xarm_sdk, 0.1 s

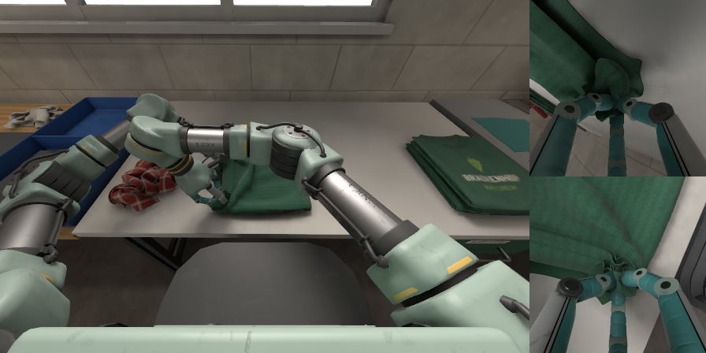R 398 137 861, 4 -37 -93, -99 12 -9, 5, tips 0 -8 145, 10 6 145, -9 6 145. L 581 155 861, 7 -63 -77, 17 77 -61, 4, tips 0 6 146, 10 -7 145, -9 -7 146. Base. Head 0 49. Camera 104 3 1296, 66 0 -75, 0 -100 0
right.set_servo_cartesian([398.5, 136.7, 860.7, -174.3, -21.0, -99.2])
right.set_gripper_position(27)
right.move_thumb(0.0, -8.4, 145.4)
right.move_index(10.2, 6.1, 145.2)
right.move_middle(-8.7, 5.9, 144.8)
left.set_servo_cartesian([580.7, 155.4, 861.4, -141.5, 9.3, 174.5])
left.set_gripper_position(22)
left.move_thumb(0.0, 6.1, 146.1)
left.move_index(9.9, -7.3, 145.4)
left.move_middle(-9.0, -6.7, 146.1)
base.move(0.0, 0.0, 0.0)
head.move(0.0, 48.7)

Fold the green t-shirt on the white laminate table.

right.set_servo_cartesian([398.4, 138.4, 860.1, -175.2, -18.1, -99.4])
right.set_gripper_position(141)
right.move_thumb(0.0, -25.7, 146.3)
right.move_index(21.7, 12.5, 145.6)
right.move_middle(-21.7, 12.3, 145.7)
left.set_servo_cartesian([580.8, 157.8, 860.6, -146.0, 8.8, 173.8])
left.set_gripper_position(136)
left.move_thumb(0.0, 25.3, 146.0)
left.move_index(21.5, -12.7, 145.8)
left.move_middle(-21.6, -12.5, 145.5)
base.move(0.0, 0.1, 0.0)
